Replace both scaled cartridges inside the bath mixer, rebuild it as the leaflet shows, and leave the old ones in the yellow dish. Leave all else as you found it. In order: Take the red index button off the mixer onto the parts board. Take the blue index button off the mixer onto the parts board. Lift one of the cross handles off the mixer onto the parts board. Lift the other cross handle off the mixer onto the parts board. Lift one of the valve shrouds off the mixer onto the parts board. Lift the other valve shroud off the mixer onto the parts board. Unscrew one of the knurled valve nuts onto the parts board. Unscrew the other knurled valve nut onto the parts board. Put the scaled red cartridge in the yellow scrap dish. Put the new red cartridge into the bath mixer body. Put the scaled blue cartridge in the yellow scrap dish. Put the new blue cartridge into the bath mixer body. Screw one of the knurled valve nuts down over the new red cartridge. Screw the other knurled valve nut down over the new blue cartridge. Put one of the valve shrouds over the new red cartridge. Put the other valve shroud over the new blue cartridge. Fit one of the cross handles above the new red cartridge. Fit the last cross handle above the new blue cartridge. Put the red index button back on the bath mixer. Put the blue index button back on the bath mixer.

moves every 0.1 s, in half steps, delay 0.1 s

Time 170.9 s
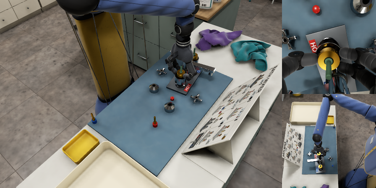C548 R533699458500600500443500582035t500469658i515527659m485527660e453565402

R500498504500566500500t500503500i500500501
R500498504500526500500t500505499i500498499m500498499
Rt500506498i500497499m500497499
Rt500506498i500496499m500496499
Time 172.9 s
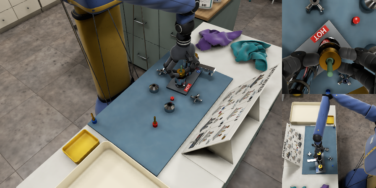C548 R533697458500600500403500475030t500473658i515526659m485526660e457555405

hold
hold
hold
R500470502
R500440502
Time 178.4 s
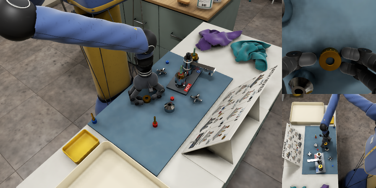C548 R492719436500600500403500475043t500466659i515531660m485531660e410576392

R507452509500510500500t500501500i500501500m500501500
R515446515500522500500
R526444524500530500500
R537444533500534500500
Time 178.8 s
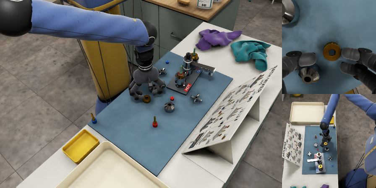C548 R493710438500600500401500483043t500466659i515532660m485532660e410571392

R544446538500536502500e547472504
R546448542500536502500
R548450542500536500500
R546452542500536500500
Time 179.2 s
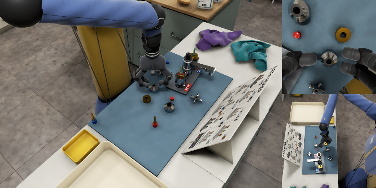C548 R502698445500600500401500510043t500466659i515532660m485532660e420566393

R544452540500536500500
R546452540500536500500
R546452542500534500500
R548452544500534500500e551474513
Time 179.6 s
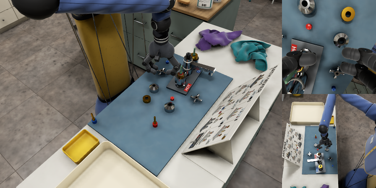C548 R511688454500600500407500537043t500466659i515532660m485532660e430562395

R550456543500536500500e564450522
R552462545500536500500e565444524
R555466547502536500500e561466524
R555472549502536500500
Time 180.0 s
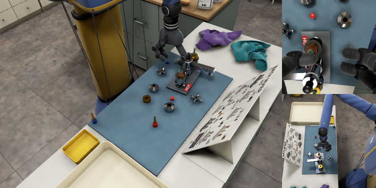C548 R522679463500600499420501561043t500466659i515532660m485532660e445552400

R555476549500536500500e563492524
R555480549500534500500e570464536
R557484551500534500500e568468536
R557490551500536500500e561496530
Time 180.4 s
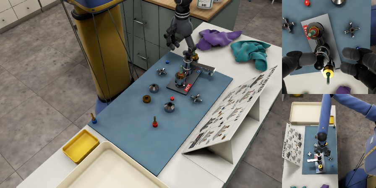C548 R534674473500600500440500580043t500466659i515532660m485532660e460547407

R553500549502534500500e555512527
R548508544500530500500
R544510538500526498500
R537508535500524498500
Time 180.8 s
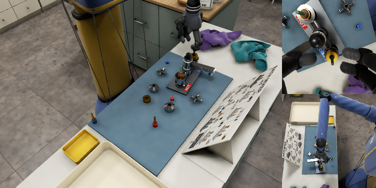C548 R545674483499600500462500593043t500466659i515532660m485532660e473547415

R529506527500520500500
R522504524500514500500
R513502515500508498500
hold
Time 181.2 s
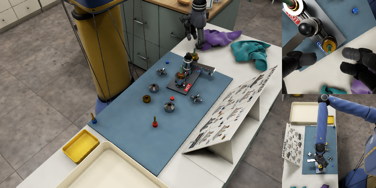C548 R552676489499600500477500597043t500466659i515532660m485532660e481551419

hold
R500520502
R502546504
R500564504
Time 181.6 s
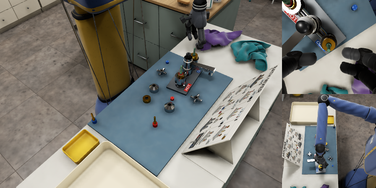C548 R552678490500600500478500598043t500466659i515532660m485532660e481552419

R500568502e510546501
R500562502e508542501
R498552504e506540501
R498538502e504530502
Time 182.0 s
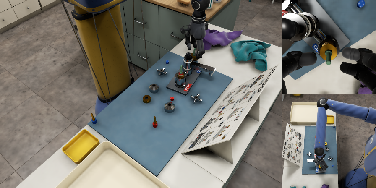C548 R553693490500600500478500597043t500466659i515532660m485532660e484562419

R498524502
R500510502
hold
R500498504
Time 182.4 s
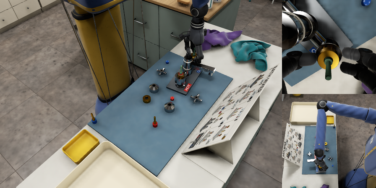C548 R553699490500600500478500597043t500466659i515532660m485532660e485566420

Rt500505500i500496500m500496500
Rt500506500i500495500m500495500
hold
Rt500499499i500495500m500495500
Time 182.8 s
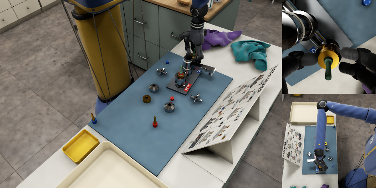C548 R553699490500600500478500597036t500470659i515528660m485529660e485566420

Rt500498499i500495500m500495500
hold
Rt500499500i500495500m500495500
Ri500495500m500495500
Ri500501500
Rt500504500i500500499m500500499
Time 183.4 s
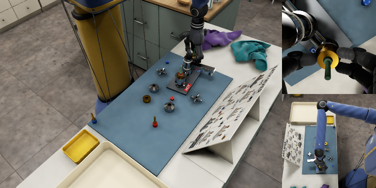C548 R553699490500600500478500597031t500468659i515522660m485522660e485566420

Rt500506499i500499499m500499499
Rt500506498i500497498
Ri500497499
R500498502500494500500t500505499i500495499m500496499
R500498504500460500500m500495498
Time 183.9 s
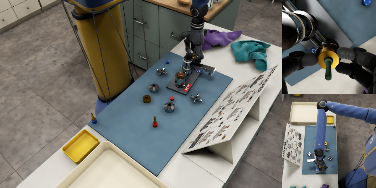C548 R553699490500600500478500597030t500470658i515523659m485523660e485566419

R500498504498424500500t500505499
R500498502498408500500t500505498e513468513
R500498502500404500500
R500498502500404500500
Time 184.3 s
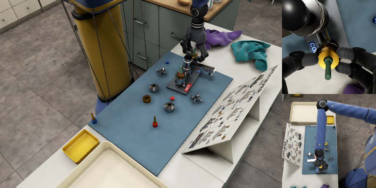C548 R553699490500600500436500577029t500470659i515522660m485522660e486561421

R500498504500404500500e513464515
R502498504500404500500
R502498504500400500500
R500498504500416500500t500503499i500497499m500497499
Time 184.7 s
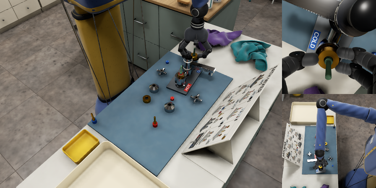C548 R552699490500600500401500514029t500471659i515523660m485522660e489553424

R500498504500456500500t500501500i500499500m500499500
R500498504500504500500t500498500i500501500m500501500
R500498504500554498500t500497500i500502500m500503500e491520489
R500500504500588500500t500496500i500503500m500504500
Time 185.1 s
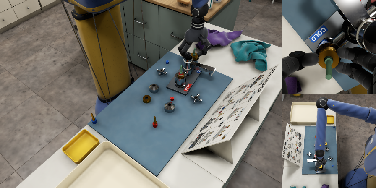C548 R553699490500600500402500479031t500470659i515523661m485523660e490550426

R500500504500600500500
R500498502498600500500e486540483
R500498502498598500500t500502500i500503500m500502500
R500498504500596500500e489536489
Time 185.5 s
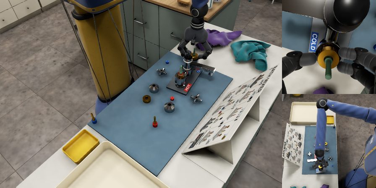C548 R553699490500600500417500555038t500466659i515526661m485527660e487560422

R500500504500596500500t500503500
R500498502500594500500t500504500i500497500m500498500
R500498502500566500500t500506500i500495500m500495500
R500498502498528500500t500502499i500498499m500499499
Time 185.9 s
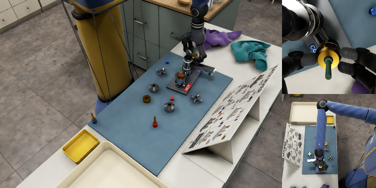C548 R553699490500600500466500594036t500469659i515528661m485528660e485566419

Rt500504498i500498498m500498498
R498498504500498500500t500507496i500496497m500496497e500494500
R498498504500468500500t500508497i500495498m500495498
R498498504500428500500t500508497
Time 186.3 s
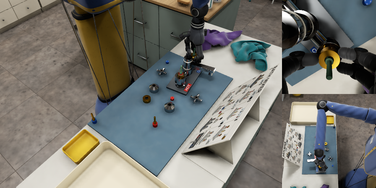C548 R553699489500600500477500597031t500471658i515525659m485525659e484566419

R498496504500406500500t500509497i500494499m500494499
R498496504500402500500e513464515
R498496504498402500500i500494498m500494498
R498498504500400500500
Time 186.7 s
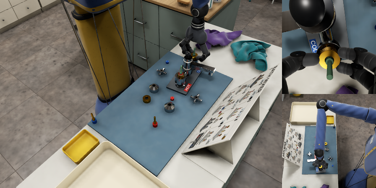C548 R553699490500600500425500567030t500472659i515524660m485524659e487560422

R498498504500398500500e511466513
R498498502500396500500
R500498502500410500500t500506498i500497499m500496499
R500498502500448500500t500501500i500499500m500499500
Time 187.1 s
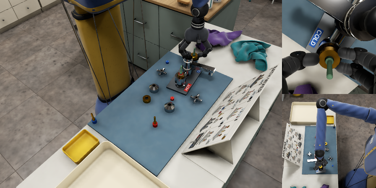C548 R553699490500600500400500497029t500472659i515524660m485524659e490552425

R500498502500496498500t500499500i500501500m500501500e498500498
R498498502500548498500t500497500i500502500m500502500e493516493
R498498502500584500500i500503500m500503500
R500500502500598500500i500502500
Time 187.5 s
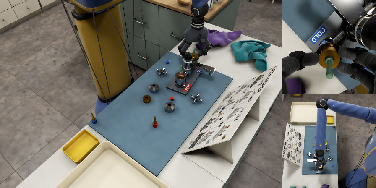C548 R553699490500600500400500491033t500470659i515525660m485525660e490551425

R502498502500600500500e486540483
R500498504500598500500
R500498502498598500500
R498500504500596500500t500501500i500501500m500501500e487538487
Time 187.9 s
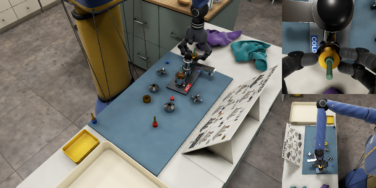C548 R553699490500600500427500568036t500469659i515527660m485527660e486562421

R500498504500596500500t500503500i500499500m500499500
R500498504500570500500
R500498502500530500500t500505498i500497499m500497499
Rt500507497i500495498m500496498
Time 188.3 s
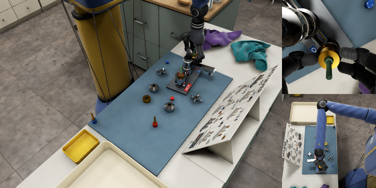C548 R553699490500600500475500597034t500470659i515527660m485527660e484566419

Rt500509496i500494497m500494497
R501498506498472500500t500507497i500496498m500496498
R501496506498432500500i500496499m500496499e511474509
R501496506500408500500t500507497
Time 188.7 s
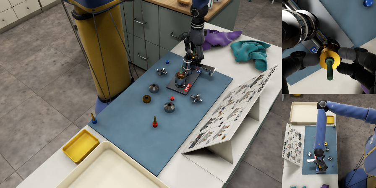C548 R553699489500600500470500595029t500473658i515525659m485525659e484566419

R498496504500402500500t500508497i500494499m500494499e509464509
R498498504500402500500i500494498
R498498504498400500500m500494498
R498498504498398500500t500509497e513464515
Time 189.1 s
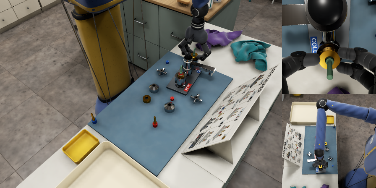C548 R553699489500600500416500554029t500473658i515524660m485525659e487558422

R498498504500398500500
R498498504500406500500t500506498i500496499m500496499e511466515
R498498502500444500500t500502499i500499499m500499499
R498498502500490500500t500499500i500501500m500501500
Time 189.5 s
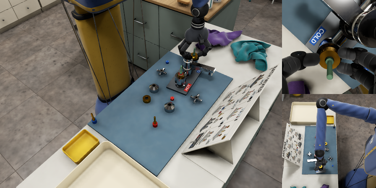C548 R553699490500600500401500483029t500473658i515524660m485525660e490551426

R498498502500542500500t500498500i500502500m500502500
R498498502500582500500t500498500i500503500m500503500e486534483
R500500502498598500500i500502500
R500500502498600500500
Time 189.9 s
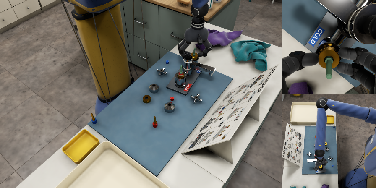C548 R553699490500600501400500508034t500470659i515526660m485526660e489553424

R500500504500598500500t500500499e487538485
R500498502500596500500
R500498504500596500500
R500498504498596500500e491536491
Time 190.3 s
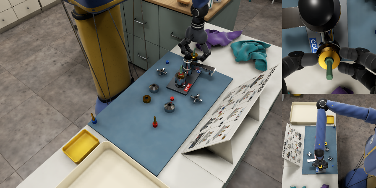C548 R553699490500600500432499573035t500470658i515527660m485528660e486561421

R500498504498574500500t500505500i500496500m500496500
R500496504500534500500t500501501
Ri500499500m500499500
Rt500502499i500500499
